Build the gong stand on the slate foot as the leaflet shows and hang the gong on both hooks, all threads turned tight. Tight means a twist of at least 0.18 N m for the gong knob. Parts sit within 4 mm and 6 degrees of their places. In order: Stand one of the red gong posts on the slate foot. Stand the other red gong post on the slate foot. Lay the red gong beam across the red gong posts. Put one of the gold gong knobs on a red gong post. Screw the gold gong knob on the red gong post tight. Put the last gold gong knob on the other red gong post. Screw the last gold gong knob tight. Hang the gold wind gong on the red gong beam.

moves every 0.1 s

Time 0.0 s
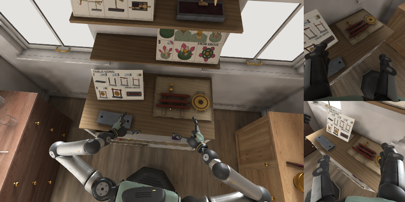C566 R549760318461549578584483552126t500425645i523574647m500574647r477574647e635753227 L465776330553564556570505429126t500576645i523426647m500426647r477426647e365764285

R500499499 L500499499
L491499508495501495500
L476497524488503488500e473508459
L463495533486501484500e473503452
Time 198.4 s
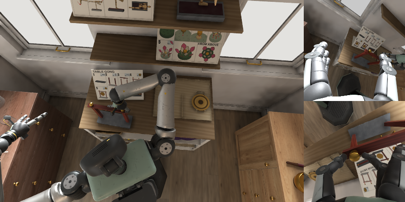C566 R448792359500600500410500544037t500472645i523600632m500527647r477601631e519695365 L331743329520557580591458507126t500576645i523426647m500426647r477426647e329732203

Ri500503497
R502500500
hold
hold
R501500499
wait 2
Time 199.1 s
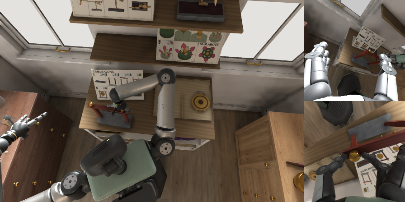C566 R448792359500600500410500544037t500472645i523603629m500527647r477600631e518695365 L331743329520557580591458507126t500576645i523426647m500426647r477426647e329732203

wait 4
R502499500t500501500m500499500r500502498
Rt500504499i500499501m500493498
Rt500501500m500498500
Rt500504500m500496500
Rt500504501m500497501
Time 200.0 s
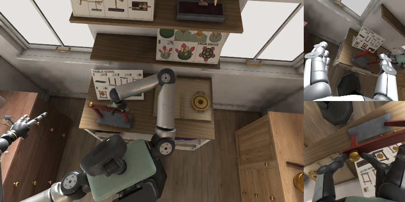C566 R448792359500600500410500544030t500474645i523602629m500523646r477600632e519695365 L331743329520557580591458507126t500576645i523426647m500426647r477426647e329732203

Rt500504500m500496500
Rt500505500i500501500m500495500
Rt500505500m500500499
R502499499t500509497i500498501m500486495r500502498
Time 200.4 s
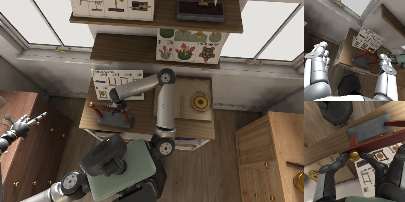C566 R448792359500600500410500544025t500478645i523602629m500521647r477600632e519695365 L331743329520557580591458507126t500576645i523426647m500426647r477426647e329732203

Rt500519492i500496504m500470486r500499501
Rt500528486i500494505m500457475r500496503
R501499499500501500500t500527486i500494505r500494505
R502499499500511500500t500528486i500493505m500458475r500493505
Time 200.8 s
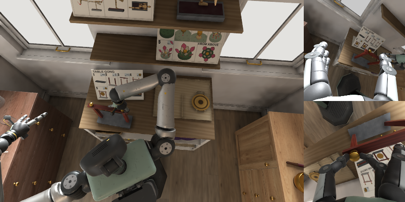C566 R448792359500600500411500546021t500480644i523595636m500519646r477595636e519695365 L331743329520557580591458507126t500576645i523426647m500426647r477426647e329732203

R502499499500522500500i500494505r500493505
R502499500500527500500i500495503e498501501
R502499500500527500500i500496503r500495503
R502499499500517500500
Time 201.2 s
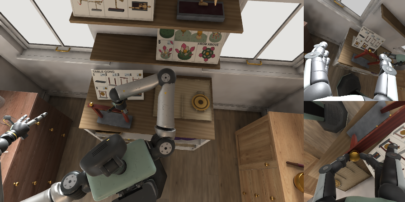C566 R448792359500600500433500574021t500480644i523587641m500519646r477588640e519696365 L331743329520557580591458507126t500576645i523426647m500426647r477426647e329732203

R502499499500507500500i500501499r500496502
Rr500496502
Rr500496502
Rr500496502
hold
Rr500496502
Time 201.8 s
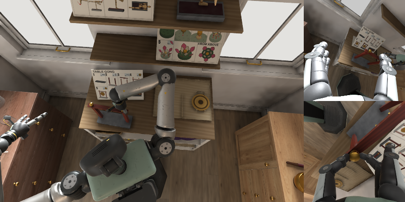C566 R448792359500600500434500576021t500480644i523584643m500519646r477580644e519696366 L331743329520557580591458507126t500576645i523426647m500426647r477426647e329732203

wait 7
Rt500516494i500503498m500474489
Rt500502500i500501500m500497500
Rt500499500m500500501
Rm500500499
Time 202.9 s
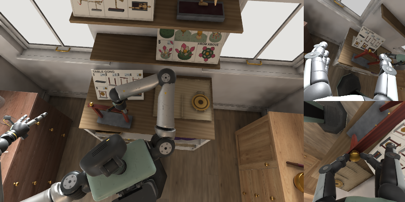C566 R448792359500600500435500576024t500479645i523584643m500521647r477579645e519696366 L331743329520557580591458507126t500576645i523426647m500426647r477426647e329732203

Rt500499500m500499499
Rt500499500i500499501m500499499
Rt500495500i500503498m500503500r500504498
Rt500492500i500510493m500505500r500513492
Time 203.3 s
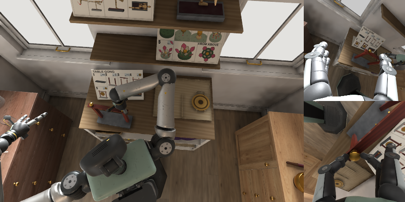C566 R448792359500600500435500576030t500476645i523584643m500524647r477581644e519696366 L331743329520557580591458507126t500576645i523426647m500426647r477426647e329732203

Ri500514490m500505500r500514492
Rt500496500i500512491m500503500r500513491
Rt500499500i500507494m500501500r500512491
Ri500504497r500509493
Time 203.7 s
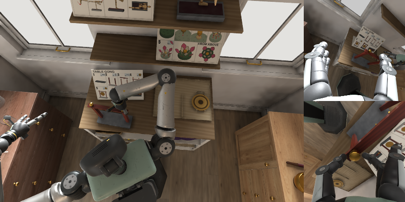C566 R448792359500600500435500576038t500471645i523593637m500527647r477597633e519696366 L331743329520557580591458507126t500576645i523426647m500426647r477426647e329732203

Ri500505496r500507495
Ri500505496
Ri500504497r500501499
Ri500504497
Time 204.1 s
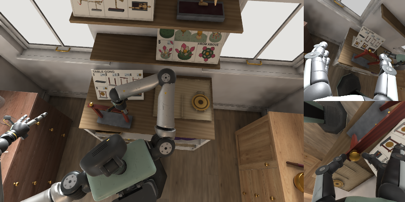C566 R448792359500600500435500576038t500471645i523597634m500527647r477601630e519696366 L331743329520557580591458507126t500576645i523426647m500426647r477426647e329732203

Ri500504497r500501499
R501493500i500504496r500503497 L507499499499501498500
R502480500500499501500r500503497 L518500499498504493500
R508472504499498505500i500503497 L526500499497505489500
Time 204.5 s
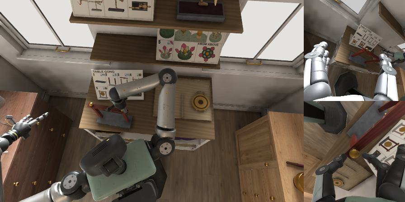C566 R448787359499600500435499576038t500471645i523601630m500527647r477601631e520694365 L335744329527557578588452505126t500576645i523426647m500426647r477426647e328732204

R518472511496499513500 L528500498496506487500
R529478520493501519500 L525499499496505489500
R537488527492503522500e584535486 L515499500498503495500
R540498532492504522500e579542480
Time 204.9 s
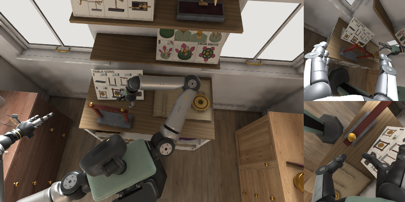C566 R460779369471595490438489578038t500471645i523602629m500527647r477600631e551703360 L343744329538556573581442502126t500576645i523426647m500426647r477426647e327733206

R539509533494506518500
R539517534495508515500
R539522533495509513500
R539525531496508512500
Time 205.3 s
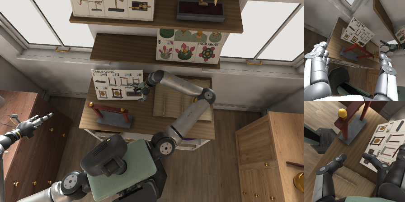C566 R476787383449585488451483585038t500471645i523602629m500527647r477600631e574722351 L343744329538556574581442502126t500576645i523426647m500426647r477426647e327733206

R540526531497508512500
R534522525498507509500
R519511513
R505502503500502501500
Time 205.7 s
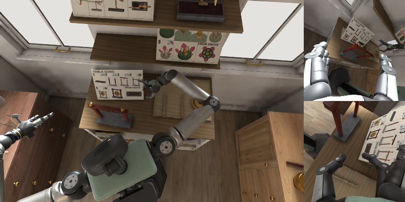C566 R488794392439579490459480589038t500471645i523602629m500527647r477600631e583731343 L343744329538556573582442502126t500576645i523426647m500426647r477426647e327733206

hold
hold
hold
hold
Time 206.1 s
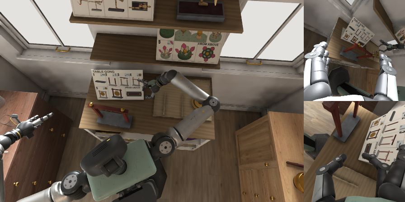C566 R487794392439579490460480590038t500471645i523602629m500527647r477600631e583732343 L343744329538556573581442502126t500576645i523426647m500426647r477426647e327733206

R500499498 L503498499
R499499498
L501499498
R500499499
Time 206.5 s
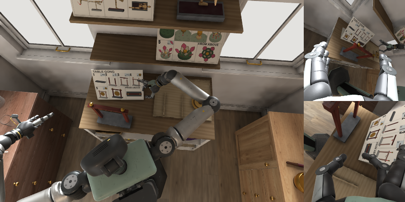C566 R487794391439579490460480590038t500471645i523602629m500527647r477600631e583731343 L343744329538556574581442502126t500576645i523426647m500426647r477426647e327733206

hold
hold
B498495494
L501499499 B494484481
B488470465
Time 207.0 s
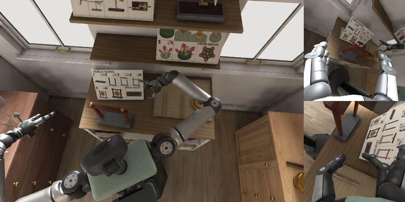C566 R492794391439579492462481591038t500471645i523602629m500527647r477600631e588731340 L346744332540556573581441500126t500576645i523426647m500426647r477426647e329733210

B482459451
B478450441
B477447437
B477448438
